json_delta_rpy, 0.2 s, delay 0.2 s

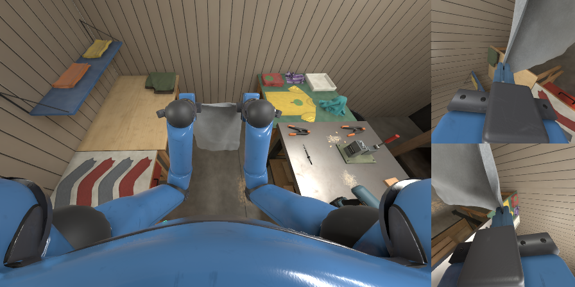R 554 -119 550, 81 0 -59, 59 0 81, 4. L 554 96 549, 81 0 -59, -59 0 -81, 3. Base. Head 0 58. Camera 100 0 968, 53 0 -85, 0 -100 0

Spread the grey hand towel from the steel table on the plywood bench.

{"right": {"grip": 0.01}, "left": {"grip": 0.01}, "base": {"forward": 13.0, "left": -2.0, "turn_left": 0.2}}
